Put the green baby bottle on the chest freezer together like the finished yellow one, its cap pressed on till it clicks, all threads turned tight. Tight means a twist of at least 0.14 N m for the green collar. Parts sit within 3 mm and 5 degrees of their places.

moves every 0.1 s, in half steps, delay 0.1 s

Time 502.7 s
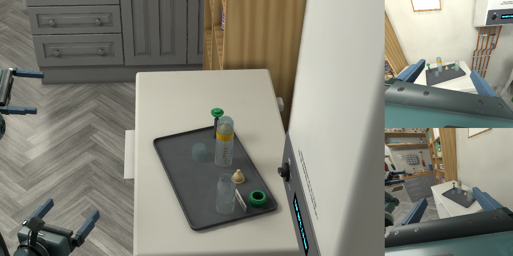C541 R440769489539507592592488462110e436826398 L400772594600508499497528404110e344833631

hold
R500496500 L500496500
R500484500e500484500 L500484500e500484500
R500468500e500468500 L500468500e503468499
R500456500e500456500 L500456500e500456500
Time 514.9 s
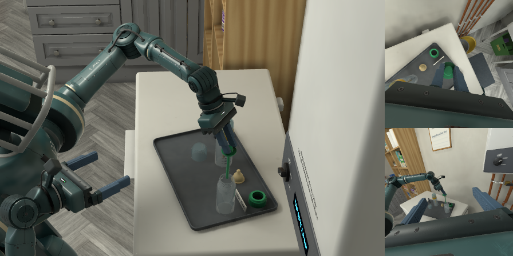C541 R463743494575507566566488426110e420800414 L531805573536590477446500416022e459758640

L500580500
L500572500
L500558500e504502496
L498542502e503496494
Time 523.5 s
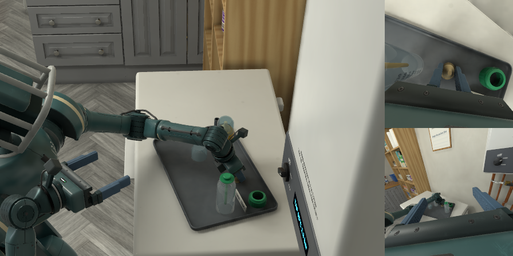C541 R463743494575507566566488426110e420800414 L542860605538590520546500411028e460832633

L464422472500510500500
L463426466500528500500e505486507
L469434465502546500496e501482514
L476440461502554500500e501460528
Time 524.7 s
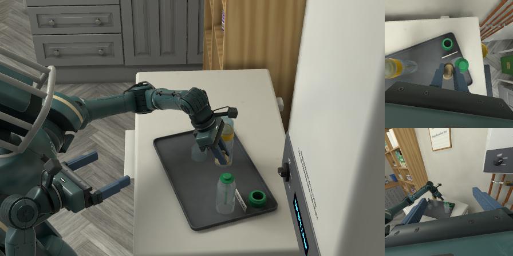C541 R463743494575507566566488426110e420800414 L528822583542590490474501403023e466811641

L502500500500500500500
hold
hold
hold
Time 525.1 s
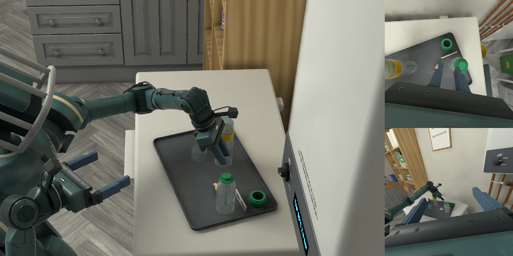C541 R463743494575507566566488426110e420800414 L528822583542590489474501404027e466811641

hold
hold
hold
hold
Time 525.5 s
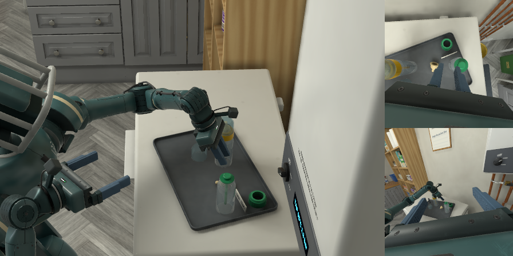C541 R463743494575507566566488426110e420800414 L528822583542590489474501404027e466811641

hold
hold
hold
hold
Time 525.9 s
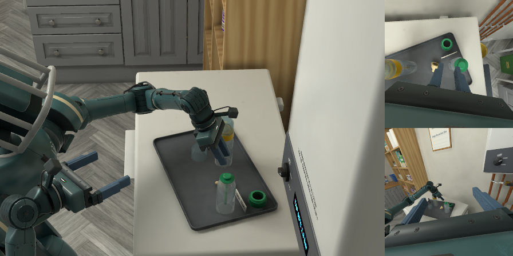C541 R463743494575507566566488426110e420800414 L528822583542590489474501404027e466811641

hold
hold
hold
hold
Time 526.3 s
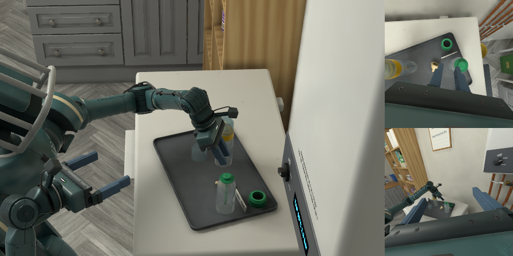C541 R463743494575507566566488426110e420800414 L528822583542590489474501404027e466811641

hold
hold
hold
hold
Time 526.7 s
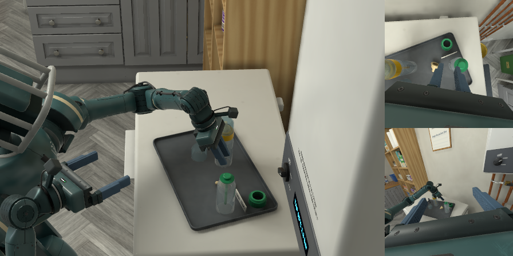C541 R463743494575507566566488426110e420800414 L528822583542590489474501404027e466811641

L495504508492488503500
L491510513481476506500
L489514515475466510500
L489514515471460511500
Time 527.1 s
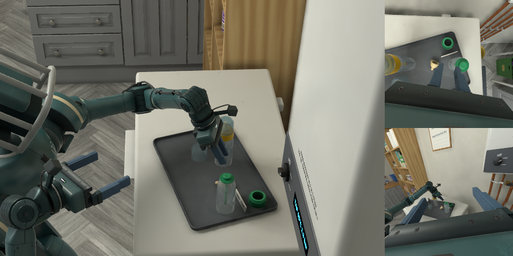C541 R463743494575507566566488426110e420800414 L527823585541590487482494402027e464812642

L491516513467458511500
L491516513467456511500
L491514511467456511500
L493514511469456511500
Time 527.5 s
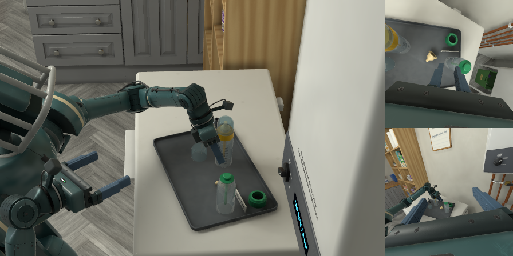C541 R463743494575507566566488426110e420800414 L525827588539589478515470406027e459815647

L493514509469456511500
L495514510467456511503
L495514510467458513500
L495516510467458513500
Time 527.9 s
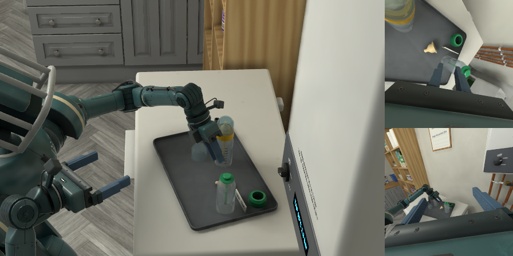C541 R463743494575507566566488426110e420800414 L524830590540586470548452427030e452818651

L495516508469456511500
L495516508469456511503e469514513
L497516510467456511500e467516513
L497516510467456511500e467514513
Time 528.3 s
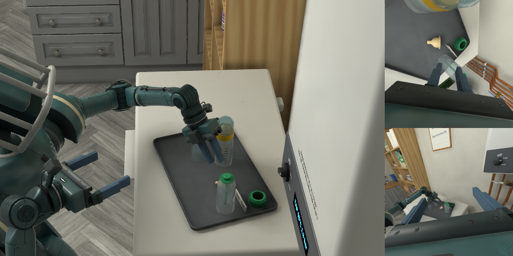C541 R463743494575507566566488426110e420800414 L523833592544582463572443460033e445820655

L495516510469456511500e467514511
L495518510469456511504
L497520508467456511500
L497520508467458511500
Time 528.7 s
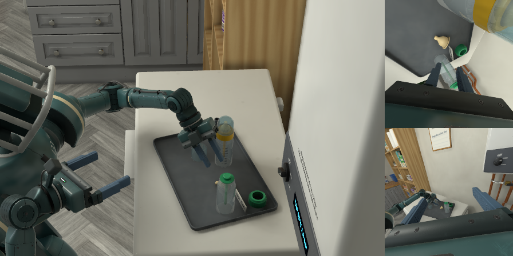C541 R463743494575507566566488426110e420800414 L522837594550576459584446501037e438823657

L497520510467458513500
L497522512467456513504
L497524510469456511500
L497526510469456511503e470548479
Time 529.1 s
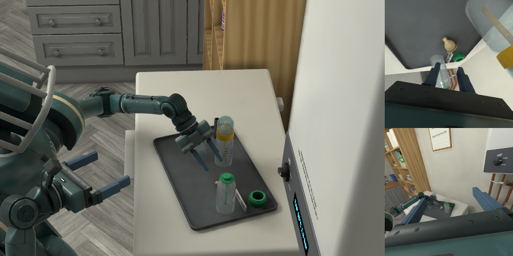C541 R463743494575507566566488426110e420800414 L521841597557571458581459542041e431830657

L497528512467456511500
L497530512469458511500
L497532512469458511500
L497530512471460511504
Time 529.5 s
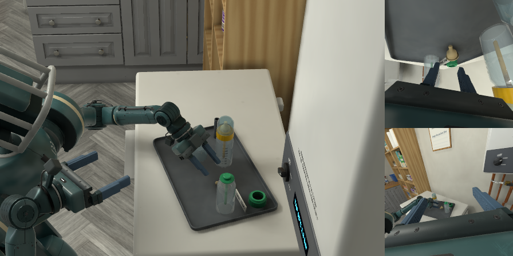C541 R463743494575507566566488426110e420800414 L520847599565566462564480574044e424840652

L495526510477468510500
L497520508483478506500
L498510504492488503500
L500502502
